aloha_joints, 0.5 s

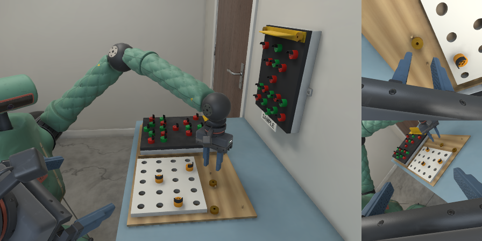R joints 64 101 -24 104 153 -77 -15, 492 -568 310, 43 81 -40, 73 -57 -37, 110. L joints 134 -3 -127 71 -35 77 102, 795 -206 84, 0 0 -100, -75 66 0, 36. Torso joints 271. Base. Camera 617 -887 561, 9 91 -41, 99 -10 1
[2.336, -0.057, -2.209, 1.248, -0.608, 1.341, 1.777, 0.32, 1.120, 1.759, -0.420, 1.819, 2.676, -1.344, -0.261, 1.00, 0.271, 0.000, 0.000, 0.000]

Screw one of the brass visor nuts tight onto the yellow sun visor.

[2.313, -0.081, -2.204, 1.225, -0.623, 1.333, 2.134, 0.32, 1.118, 1.757, -0.415, 1.818, 2.673, -1.346, -0.257, 1.00, 0.270, 0.000, 0.000, 0.000]
